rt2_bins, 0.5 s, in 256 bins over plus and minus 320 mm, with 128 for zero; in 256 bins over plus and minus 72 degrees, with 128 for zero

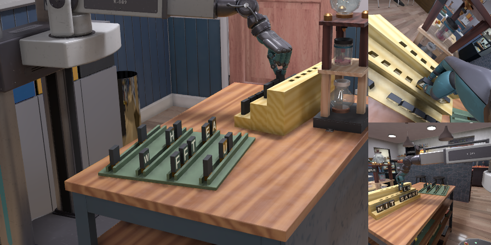R 759 127 152, -2 1 -100, 98 -19 -2, 0, tips 15 38 122, 16 61 122, 7 33 70, -8 29 64, -17 31 56. Camera 1322 -1745 664, -42 85 -33, 90 42 -5

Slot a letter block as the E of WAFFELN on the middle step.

0 128 128 123 128 128 128 255 128 128 128 128 128 128 128 128 128 128 128 128 128 128 128
